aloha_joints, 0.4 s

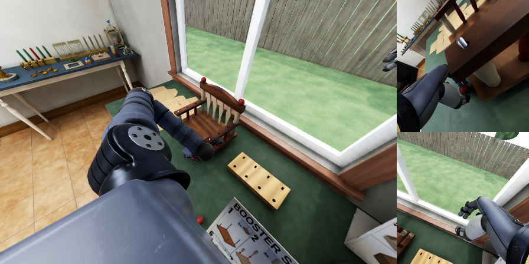R joints 117 9 -87 60 94 -67 57, 646 72 551, -1 39 -92, 99 11 3, 26, tips 15 26 124, 24 67 125, 6 67 125, -10 40 66, -21 39 60. L joints 46 71 -95 126 34 -98 160, 295 391 31, 0 -1 -100, 2 -100 1, 23, tips 16 -27 124, 24 -64 125, 6 -65 125, -10 -40 59, -21 -40 54. Torso joints 728. Base. Head 55 49. Camera 96 64 677, 38 54 -75, 82 -57 0
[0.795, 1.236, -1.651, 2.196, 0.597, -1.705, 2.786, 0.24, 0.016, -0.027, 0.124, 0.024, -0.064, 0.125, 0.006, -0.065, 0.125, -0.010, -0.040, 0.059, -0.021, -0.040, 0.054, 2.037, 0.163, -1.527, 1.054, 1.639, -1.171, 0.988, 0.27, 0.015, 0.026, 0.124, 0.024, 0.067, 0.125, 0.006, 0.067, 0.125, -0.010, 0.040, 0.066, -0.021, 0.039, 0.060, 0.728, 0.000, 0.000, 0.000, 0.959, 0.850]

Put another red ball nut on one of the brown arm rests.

[0.855, 1.445, -1.569, 2.379, 0.687, -1.750, 2.701, 0.08, 0.017, -0.042, 0.121, 0.023, -0.058, 0.124, 0.006, -0.059, 0.123, -0.011, -0.042, 0.056, -0.021, -0.041, 0.052, 2.039, 0.162, -1.527, 1.056, 1.638, -1.172, 0.990, 0.27, 0.015, 0.025, 0.124, 0.024, 0.067, 0.125, 0.006, 0.068, 0.125, -0.010, 0.040, 0.066, -0.021, 0.039, 0.060, 0.728, 0.000, 0.000, 0.000, 0.957, 0.850]
